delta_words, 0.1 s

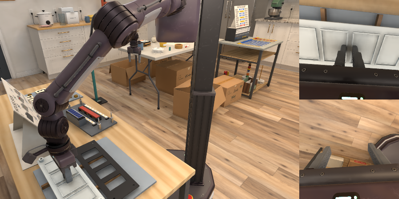R -135 501 1720, 0 100 0, 90 0 -44, 85. L -288 550 499, 0 100 0, -67 0 74, 14. Base. Camera 618, -1 46 89, 100 1 0

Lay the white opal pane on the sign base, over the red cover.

R right 1 tipaway 0 L right 38 up 25 away 41 tipaway 0 close 14 B500500500
